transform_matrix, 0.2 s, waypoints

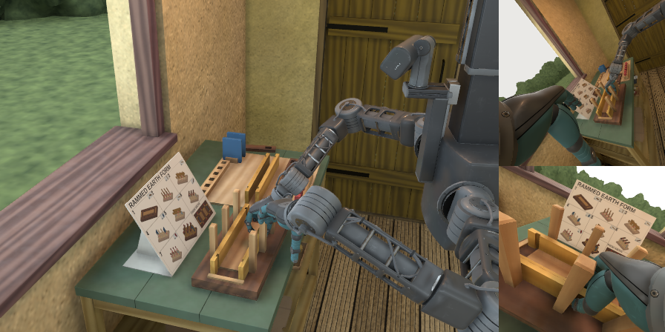R 568 -175 90, 3 18 -98, 98 -18 -1, 28, tips 15 25 125, 24 68 125, 6 68 125, -10 40 64. L 470 329 433, 13 -23 -97, -48 84 -26, 96, tips 15 12 123, 21 -106 124, 4 -106 125, -13 -107 122. Base. Camera 438 1277 1104, 10 -88 -46, -99 -11 0
right matrix: 0.180 0.983 0.026 0.568 0.967 -0.182 0.181 -0.175 0.182 -0.007 -0.983 0.090; gripper: 0.028; thumb: 0.015 0.025 0.125; index: 0.024 0.068 0.125; middle: 0.006 0.068 0.125; ring: -0.010 0.040 0.064
left matrix: -0.867 -0.480 0.132 0.470 -0.498 0.837 -0.226 0.329 -0.002 -0.262 -0.965 0.433; gripper: 0.096; thumb: 0.015 0.012 0.123; index: 0.021 -0.106 0.124; middle: 0.004 -0.106 0.125; ring: -0.013 -0.107 0.122
base: 0.000 0.000 0.000

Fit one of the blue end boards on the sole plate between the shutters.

right matrix: 0.180 0.983 0.027 0.568 0.967 -0.182 0.180 -0.180 0.182 -0.006 -0.983 0.122; thumb: 0.016 0.025 0.125; index: 0.024 0.068 0.126; ring: -0.010 0.040 0.065
left matrix: -0.867 -0.480 0.132 0.470 -0.498 0.837 -0.227 0.328 -0.002 -0.262 -0.965 0.433
